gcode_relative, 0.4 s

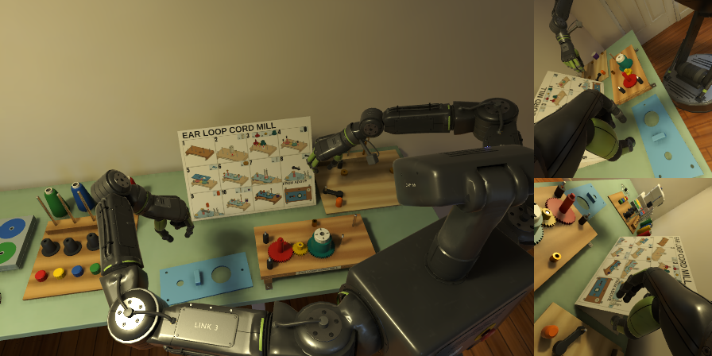R 554 -152 922, 28 -5 -96, 34 94 5, 29, tips 15 25 124, 23 69 125, 6 69 125, -10 40 66, -21 39 60. L 488 338 977, -1 0 -100, 19 98 0, 15, tips 15 -26 124, 15 -68 126, 6 -44 74, -10 -40 66, -21 -39 59. Base. Camera -144 405 1770, 63 -32 -71, -48 -88 -3

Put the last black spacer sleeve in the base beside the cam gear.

T1 G91 G1 X46.8 Y-80.0 Z-0.1 A-2.3 B-3.6 C4.5 S29.1
T2 G91 G1 X0.0 Y0.0 Z0.0 A0.0 B0.0 C0.0 S15.2
